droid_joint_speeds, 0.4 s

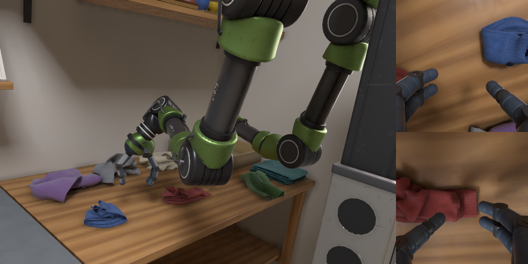R joints 10 7 92 40 -103 88, 504 -225 62, 0 0 -100, 0 -100 0, 44, tips 0 -31 145, 12 30 147, -12 30 147. L joints -28 15 88 -40 -99 -100, 536 61 103, 0 0 -100, 49 87 0, 65, tips 0 42 146, 12 -40 147, -12 -40 146. Torso joints 697. Base. Camera -266 745 533, 63 -74 -23, -74 -66 13

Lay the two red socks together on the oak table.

[0.03, 0.00, -0.11, -0.02, 0.06, -0.09, 0.75, 0.000, 0.015, 0.000, 0.000, -0.017, -0.001, 0.000, -0.014, -0.001, 0.00, 0.00, 0.00, 0.00, 0.00, 0.00, 0.48, 0.000, 0.000, 0.000, 0.000, 0.000, 0.000, 0.000, 0.000, 0.000, 0.000, 0.000, 0.000, 0.000]
